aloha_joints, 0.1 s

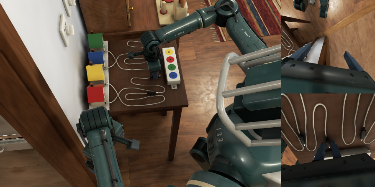R joints 100 40 -104 95 -82 86 12, 478 -197 791, -6 -6 -100, 67 -75 0, 21. L joints -18 134 40 110 134 -88 42, 369 254 1006, 0 0 -100, 0 100 0, 110. Torso joints 228. Base. Camera 117 426 1769, 31 -44 -84, -85 -52 -4
[-0.320, 2.340, 0.699, 1.919, 2.330, -1.531, 0.729, 1.00, 1.739, 0.691, -1.820, 1.652, -1.437, 1.506, 0.206, 0.19, 0.228, 0.000, 0.000, 0.000]

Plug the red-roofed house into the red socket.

[-0.320, 2.340, 0.699, 1.919, 2.330, -1.531, 0.729, 1.00, 1.728, 0.692, -1.823, 1.656, -1.447, 1.494, 0.207, 0.19, 0.228, 0.000, 0.000, 0.000]
